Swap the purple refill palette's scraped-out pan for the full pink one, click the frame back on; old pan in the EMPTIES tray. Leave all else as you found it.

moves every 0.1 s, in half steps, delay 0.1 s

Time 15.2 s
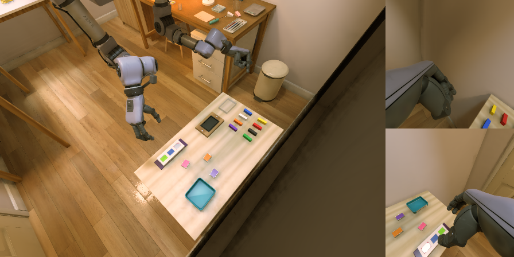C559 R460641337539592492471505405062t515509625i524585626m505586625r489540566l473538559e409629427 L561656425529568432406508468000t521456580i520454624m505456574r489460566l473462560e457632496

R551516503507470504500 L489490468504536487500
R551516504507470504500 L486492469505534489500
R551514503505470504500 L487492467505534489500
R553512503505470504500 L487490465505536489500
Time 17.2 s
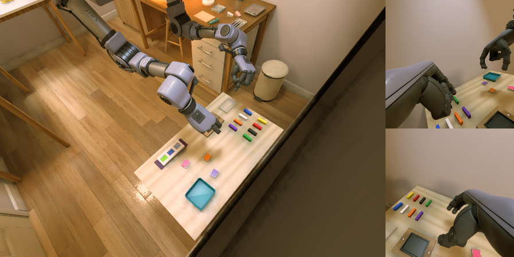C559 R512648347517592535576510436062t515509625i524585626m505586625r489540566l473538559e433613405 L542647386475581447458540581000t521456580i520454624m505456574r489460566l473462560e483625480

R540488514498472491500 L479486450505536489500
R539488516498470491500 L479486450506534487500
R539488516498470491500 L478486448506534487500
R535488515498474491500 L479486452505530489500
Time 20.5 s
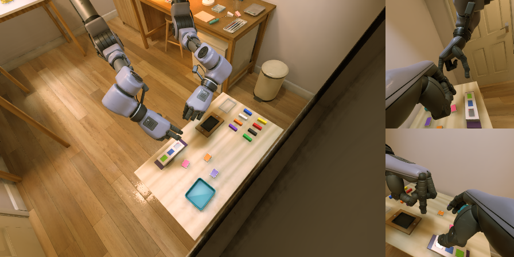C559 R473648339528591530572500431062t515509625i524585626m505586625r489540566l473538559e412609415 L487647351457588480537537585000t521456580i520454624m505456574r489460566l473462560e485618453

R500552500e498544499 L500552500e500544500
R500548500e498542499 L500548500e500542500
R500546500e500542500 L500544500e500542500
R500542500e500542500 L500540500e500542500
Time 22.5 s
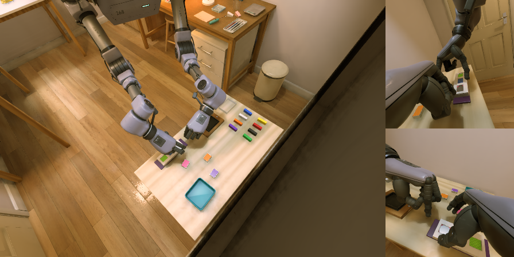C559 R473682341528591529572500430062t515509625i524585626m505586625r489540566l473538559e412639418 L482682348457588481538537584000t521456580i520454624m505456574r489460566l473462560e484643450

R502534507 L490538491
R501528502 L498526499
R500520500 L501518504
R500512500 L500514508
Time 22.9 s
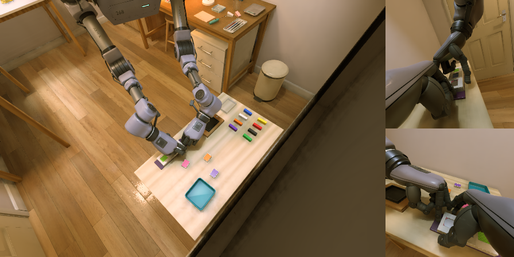C559 R474688342528591529571500430062t515509625i524585626m505586625r489540566l473538559e412640418 L480689346457588480538538584000t521456580i520454624m505456574r489460566l473462560e485641449

R500506500 L499518510
L498524514
L497530518
L496534520502502499500
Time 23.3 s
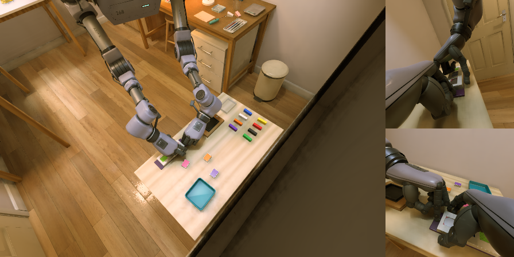C559 R474689342529591529571500430062t515509625i524585626m505585625r489540566l473538559e412640418 L481690347457588479538539584000t521456580i520452625m505456574r489460566l473462560e484643450

R497502503 L494534519
hold
L492534514
Li500506498
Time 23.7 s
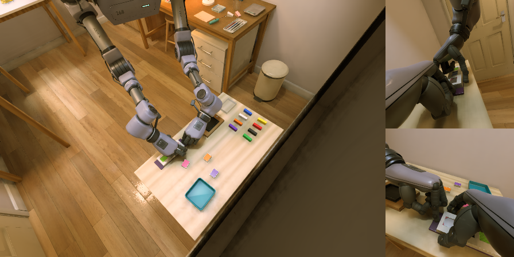C559 R474689341529591529571500430062t515509625i524585626m505585625r489540566l473538559e412640418 L481690348456587478539540583000t521456580i521449626m505456574r489460566l473462560e485644451

hold
Li499506498
Li499506498
R496504507 Li499507498
R495504509
Li499508497
Li499510496
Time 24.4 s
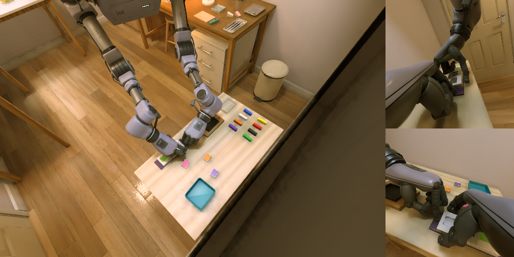C559 R474689342529591529571500430062t515509625i524585626m505586625r489540566l473538559e412641419 L481690348456587478539540583000t521456580i521449626m505456574r489460566l473462560e485644451

Li499511496
hold
Rt500501500i500499500m500498501
R496504507502502501500t500505500i500495500m500494501 Li499511495
Rt500508500i499492500m500491500
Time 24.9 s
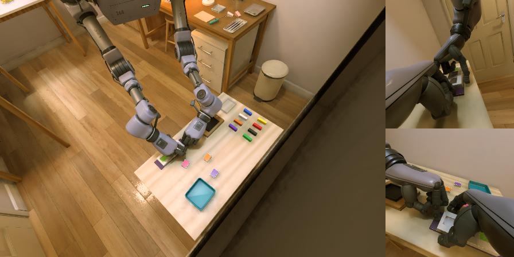C559 R474689342529591529571500429060t515510625i524584626m505585626r489540566l473538559e412641419 L481690347456587478538540583000t521456580i521450625m505456574r489460566l473462560e485644451

Rt500511500i499490500m500488500 Li499512495
Rt500510500i499489500m500488500 Li499514494
Rt500500499i500498500m500495500 Li499516493
Rt501517497i499492498m500492497r500500498l500500499 Li499512495
Rt503533490i499485496m500486494r500500497l500500497 Li499513494
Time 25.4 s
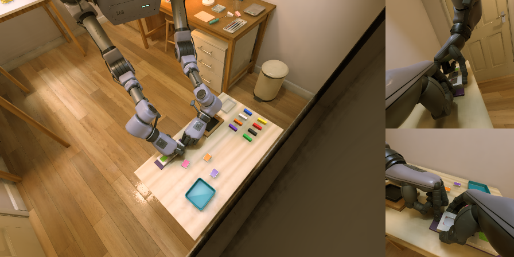C559 R474689342529591528571500429047t515515625i523576626m505577626r489540566l473538559e412641419 L481690347456587478538540583000t521456580i521451625m505456574r489460566l473462560e485644451

Rt504542486i498480495m500481493 Li499514494
Rr500500497
Rt504541485i498477494m500478493r500500497l500500498
Rl500500498
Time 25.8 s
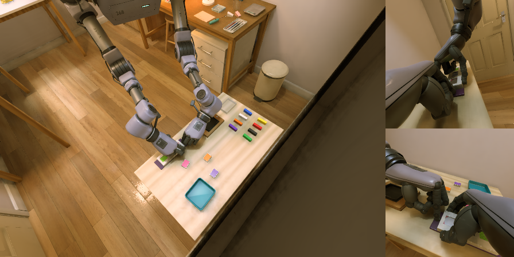C559 R474689342529591529571500429044t515518624i523576625m505576625r489540563l473538556e411641419 L481690347456587478538540583000t521456580i521451625m505456574r489460566l473462560e485643451

R496500505r500500497l500500498 Li499514494
R496498505l500501498
R496494505t504537488i498479495m500480494r500501497l500501498 Li499515493
R498494506t504533491i499481496m500482495r500501497l500501498
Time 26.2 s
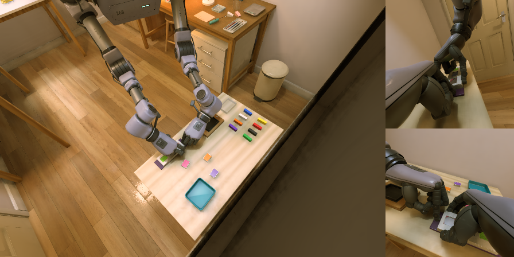C559 R474689342529591529571500429043t514518624i523576625m505576625r489540560l473538554e412641419 L481690347456587478538540583000t521456580i521451625m505456574r489460566l473462560e484643451

R498496506t504530492i499483496m500484495l500501498 Li499514494
R498496506r500501498 Li499515493
Ri499483497l500501499
hold
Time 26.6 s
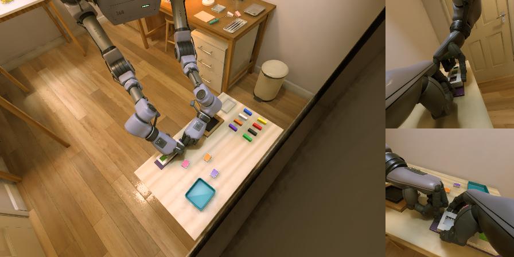C559 R473687342529591529571500429044t515517624i523576625m505576625r488541557l472539552e412641420 L481690347456587478538540583000t521456580i521452625m505456574r489460566l473462560e484643451

Li499516492
hold
hold
Li499517492
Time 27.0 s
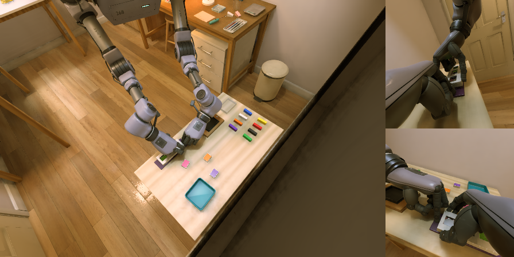C559 R473687342529591529571500429044t515517624i523576626m505576625r488542556l472540551e412641420 L481690347456587478538540583000t521456580i520452625m505456574r489460566l473462560e484643451

R500504508
hold
hold
hold
Rt503529493i499484497m500485496r500501500 L493524504i499517491
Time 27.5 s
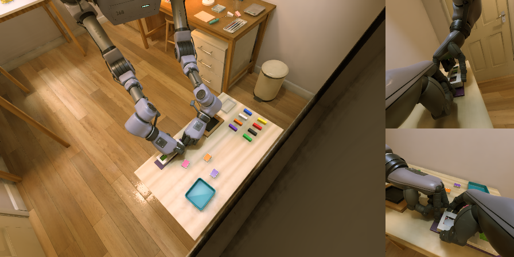C559 R474687342529591529571500429044t515517624i523576626m505576625r488542556l472540551e412641420 L481690347456587478538540583000t521456580i520452625m505456574r489460566l473462560e484643451

R498502508t503527493i499485497m500487496 L492510493
R498496506t502525494i499486497 L497490497i499515492
R501488504 L506466508502498499500
R501472502t503528493i499485497m500486496 L517438522501492498500i500496503
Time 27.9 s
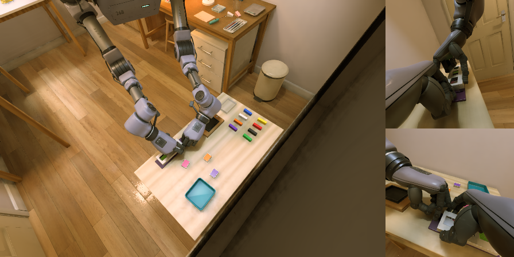C559 R473687343529591529570500429044t515517624i523576625m505576625r488543556l472540551e412641420 L480689346457588480539538584000t521456580i519466618m505457574r489460566l473462560e484642449

R497454495t503530492i499484497m500485496 L525428536501484498500i501491505
R490452491t503531492 L533446558499474498500i501492504
R486456485 L542466571498470499500i500497501
R478462477 L545476576498468499500i500498501
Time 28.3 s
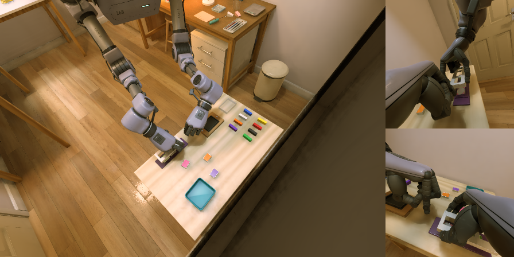C559 R472678342529591529571500429044t515517624i523576625m505576625r488543556l472540551e412640418 L487675355462589473527538588000t521457580i520457623m505456574r489460566l473462560e478653463

R473468471 L547478574499468498500
R473476471 L545480574497466497500
R478484477t503529493 L546482576497466497500i500498501
R484490483 L546482576499466498500
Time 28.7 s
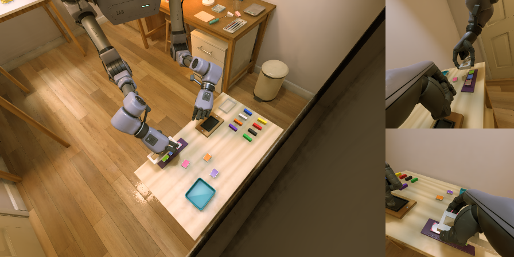C559 R467671336529591529571500429044t515517624i523576625m505576625r488543556l472540551e409638413 L497670371471588463505540591000t521456580i520455624m505456574r489460566l473462560e474661479

R491494489 L547480574499466498500
R495498494 L546480576497466497500
R498500499 L544482571497470497500
L527490543501482498500
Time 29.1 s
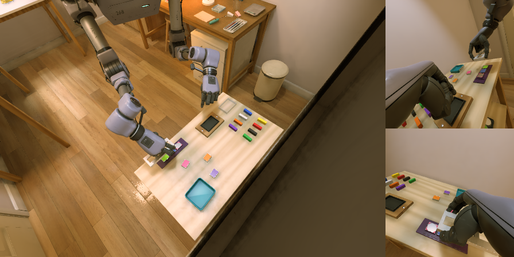C559 R465670334529591529571500429044t515517624i523576625m505576625r488543556l472540551e408637412 L508666386483588455483542589000t521456580i520454624m505456574r489460566l473462560e472664493

L510496515501492498500
hold
L500500500500500500500
hold
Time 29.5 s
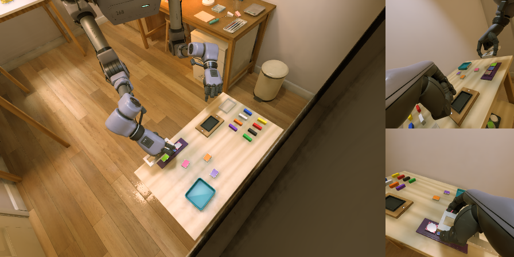C559 R465670334529591529571500429044t515517624i523576625m505576625r488543556l472540551e408637412 L510665390487588454478543588000t521456580i520454624m505456574r489460566l473462560e471665494

hold
hold
R501500498
R502498494
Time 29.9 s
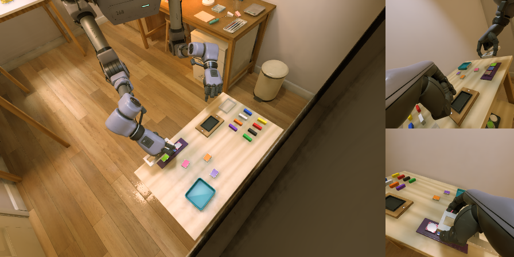C559 R465670334529591529571500429044t515517624i523576625m505576625r488543556l472540551e408637412 L510665390486588454479542588000t521456580i520454624m505456574r489460566l473462560e471665494

hold
hold
hold
Lt500499501i500498501
Lt500498508i501487504
